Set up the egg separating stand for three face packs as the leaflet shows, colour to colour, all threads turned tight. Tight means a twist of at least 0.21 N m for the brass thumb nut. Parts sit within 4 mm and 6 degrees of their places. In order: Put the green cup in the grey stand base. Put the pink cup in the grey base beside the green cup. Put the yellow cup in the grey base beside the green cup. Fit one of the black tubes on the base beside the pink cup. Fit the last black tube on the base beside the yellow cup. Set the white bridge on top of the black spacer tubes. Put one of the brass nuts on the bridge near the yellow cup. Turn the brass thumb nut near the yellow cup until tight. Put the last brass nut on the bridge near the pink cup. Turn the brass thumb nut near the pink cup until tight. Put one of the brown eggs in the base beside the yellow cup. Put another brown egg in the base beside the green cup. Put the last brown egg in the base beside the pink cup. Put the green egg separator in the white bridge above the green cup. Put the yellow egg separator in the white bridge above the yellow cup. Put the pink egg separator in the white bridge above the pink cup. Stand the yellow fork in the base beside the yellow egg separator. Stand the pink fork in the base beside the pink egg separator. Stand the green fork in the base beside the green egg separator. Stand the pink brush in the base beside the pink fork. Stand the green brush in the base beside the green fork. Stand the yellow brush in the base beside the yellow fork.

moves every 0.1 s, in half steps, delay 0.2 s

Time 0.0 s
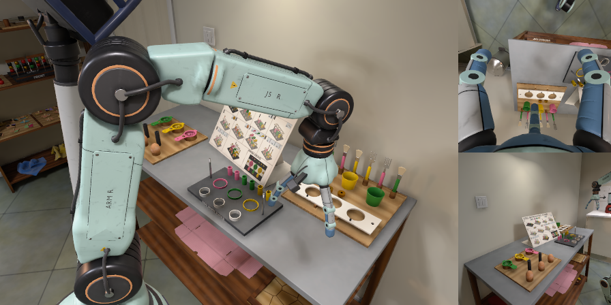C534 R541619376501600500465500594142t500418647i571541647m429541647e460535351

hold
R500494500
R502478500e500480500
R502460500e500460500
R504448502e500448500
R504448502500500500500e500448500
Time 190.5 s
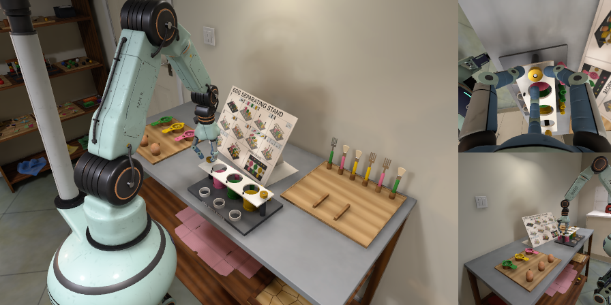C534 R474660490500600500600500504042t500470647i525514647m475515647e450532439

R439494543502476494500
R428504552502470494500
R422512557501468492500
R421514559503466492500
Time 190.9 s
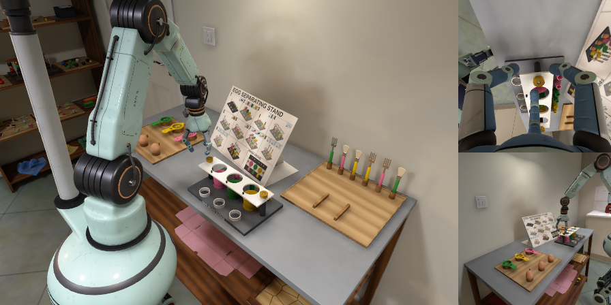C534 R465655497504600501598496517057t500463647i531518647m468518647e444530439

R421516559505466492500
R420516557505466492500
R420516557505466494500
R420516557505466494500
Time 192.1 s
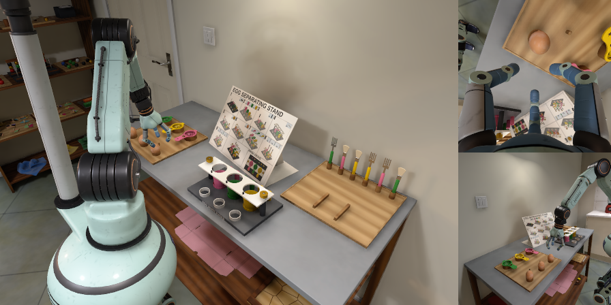C534 R414668534515597519559476577058t500463647i532518647m468519647e418546462

R489504509
R496500502502498502500
R500500500
hold
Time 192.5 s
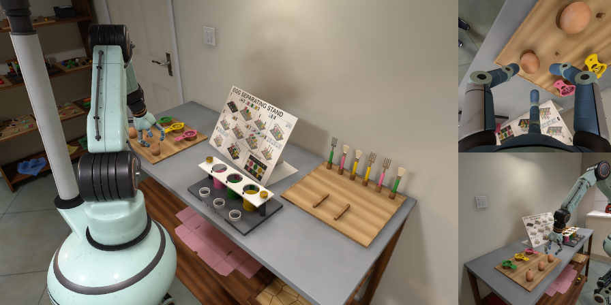C534 R407670539514596523550473582058t500463647i532518647m468519647e415550465

hold
R500500500
R500506500500500498500
R500516502
R500530502502498498500t500503499i497499499m503498499
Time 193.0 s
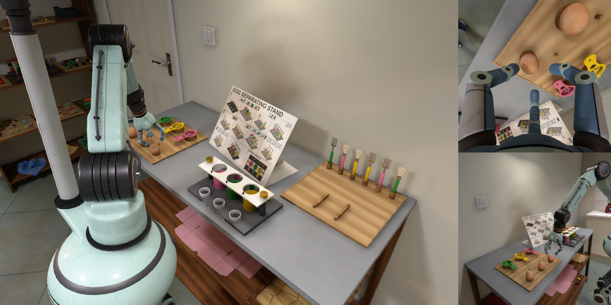C534 R407670539514596524550473582058t500463647i532518647m468519647e415549464

R502548502t500506498i493496498m508496498
R500550500t500502500i498499500m502499500
R500538500t500504499i495497499m505497499
R500522500t500499501i502501501m498501501
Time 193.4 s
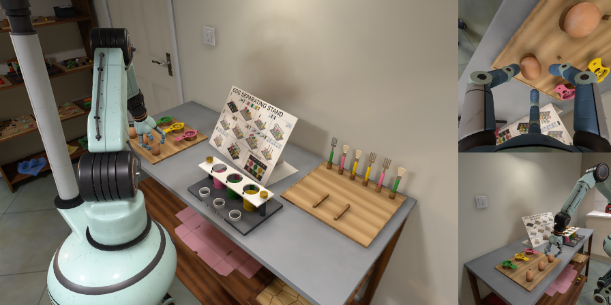C534 R407677539515596524549471582052t500465646i529517646m471517646e414553467

hold
hold
hold
Rt500505500i497498500m504497500
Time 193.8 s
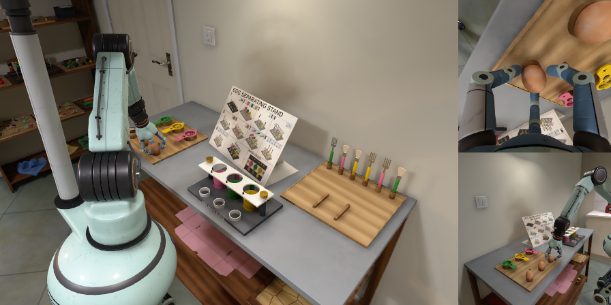C534 R407682539515596524549471582049t500466646i528516646m472516646e413557470

hold
Rt500505500i496498500m504497500
Rt500505500i496498500m504498500
Rt500499500m504498500
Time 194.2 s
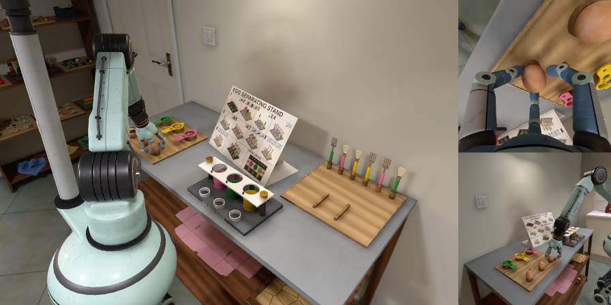C534 R407682539515596524549471582044t500470647i526515646m474515647e413557470

Rt500499500i496498500m501500500
Rt500504499i498499499m503498499
Rt500508498i494496498m507496497
Rt500509497i492496497m509495496
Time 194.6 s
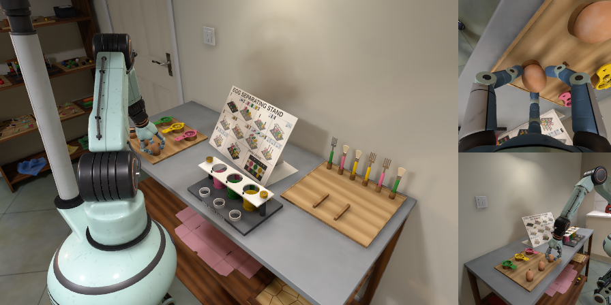C534 R407682539515596524549471582041t500470647i524514647m476514647e413557470

hold
Rt500507498
R500500500i492495497
hold
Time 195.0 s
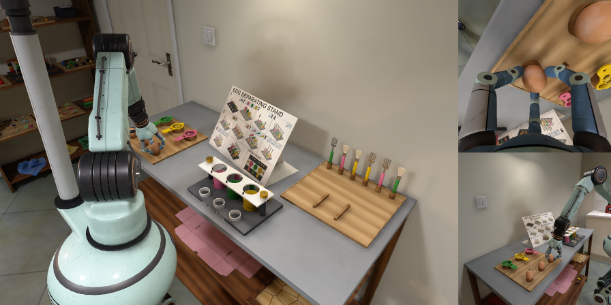C534 R407682539515596524549471582039t500472646i524514646m477514646e413557470

hold
R500486500
R502472500
R507464493
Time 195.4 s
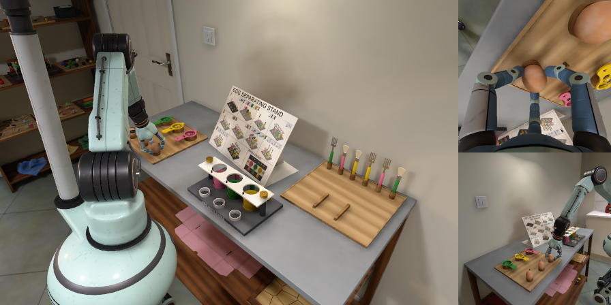C534 R407682539515596524549471582039t500472647i524514646m477513646e413557470

R519464482500502500500
R539464467
R558470449498502500500
R573470438498504500500
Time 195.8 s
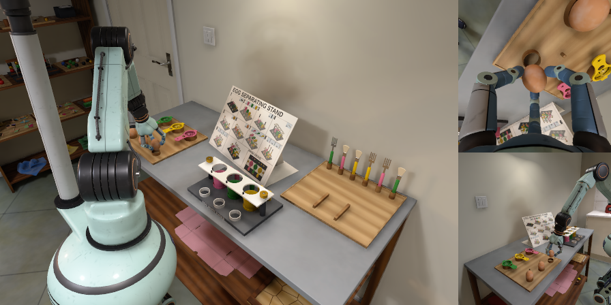C534 R410674537515596525549471582039t500472647i524514646m477513646e415551466

R577470433500504500500
R579470431500504500500i491497497m508496498
R578470429498504500500
R579470431498504500500
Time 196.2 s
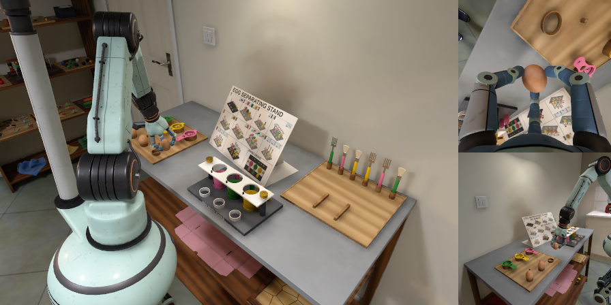C534 R426668523515596524551471581039t500472647i524514646m477513646e423541457

R579470431498504498500
R579468431498506498500
R579468431
R579470431500504500500
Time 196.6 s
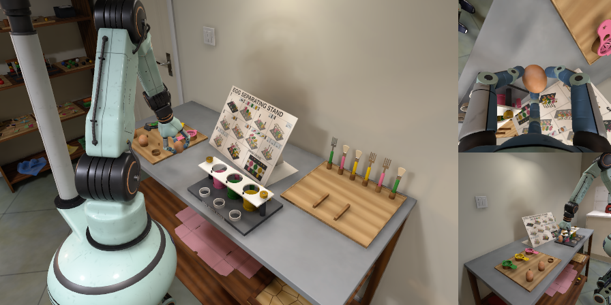C534 R443661508516596523554472580039t500472647i523515646m477514647e432532445

R579470431500504500500
R579470431498504500500i492495497m509496496
R579472431498504498500
R581482431500504498500
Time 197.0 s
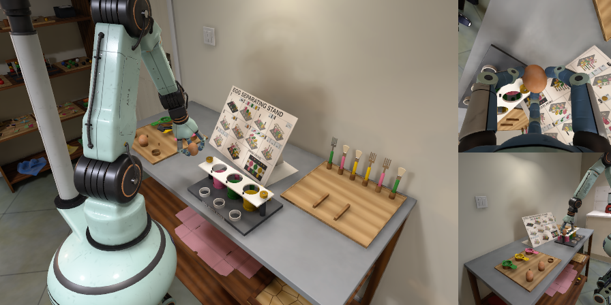C534 R460655494516596523556472578039t500472647i523515646m477514647e438525431

R583492431500504500500
R584498429498506500500
R582500429
R582500429498504498500
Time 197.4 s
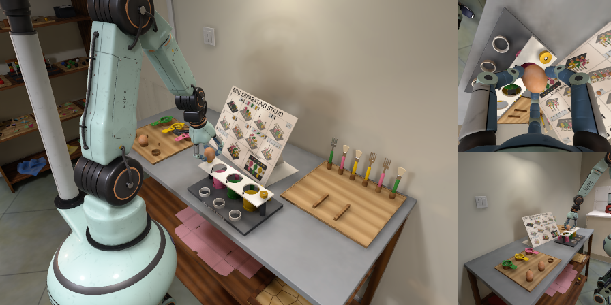C534 R478652479517596523558472576039t500472647i523514646m477514646e442522421

R582500429500504498500
R584500429500504498500
R584500429498504498500
R584500429498504500500
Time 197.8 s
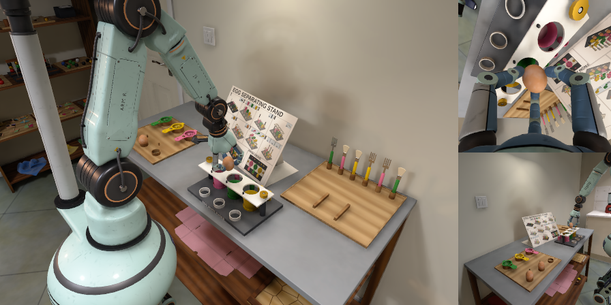C534 R496652463518596522561472574039t500472647i523514646m477514646e447521416

R582502429498504500500
R584502427500504498500
R580502429500504498500
R580502429
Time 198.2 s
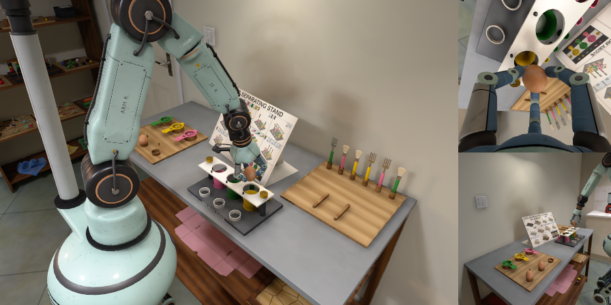C534 R514652448518596521563472573039t500472647i523514646m477514646e454522412

R582502429498504500500
R584500429
R582500429498504498500
R580500429500504498500
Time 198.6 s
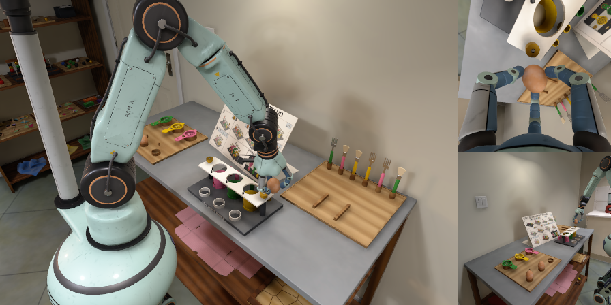C534 R532652432518596521565472571039t500472647i523514646m477514646e464526408

R580500429500504498500
R582500429498506498500
R582502429
R580502429500504500500
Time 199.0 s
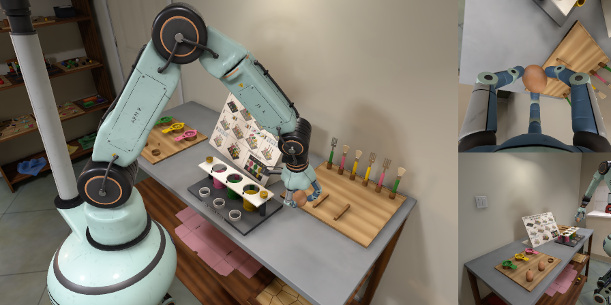C534 R550652417519596520567472569039t500472647i523514646m477514646e474531402

R580500429500504500500
R577500433500504498500
R569500440500504498500i491497497m508496498
R551500456
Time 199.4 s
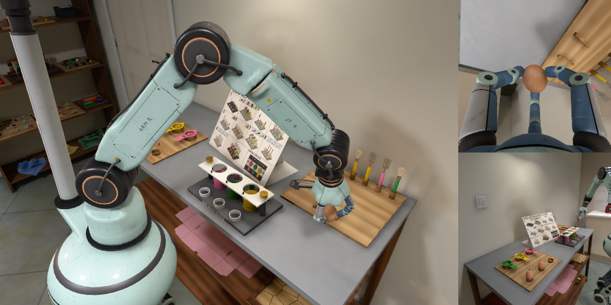C534 R568652401520596519569472567038t500472647i523514646m477514646e485538396

R532500473
R513498489
hold
Ri492495497m510496497
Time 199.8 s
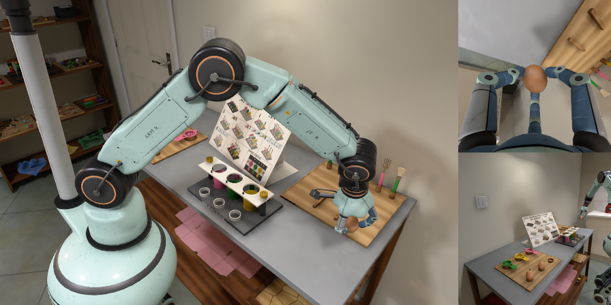C534 R578652393520596519570472566039t500473647i523515646m476514647e492545391

hold
R500500500500502500500
B499502500
B498505500
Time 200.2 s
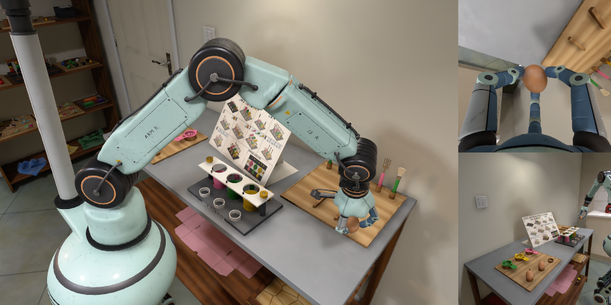C534 R578652393520596519570472566039t500473647i523515646m477515647e492545391

B497509500
B496513500
B495517500
B494520500
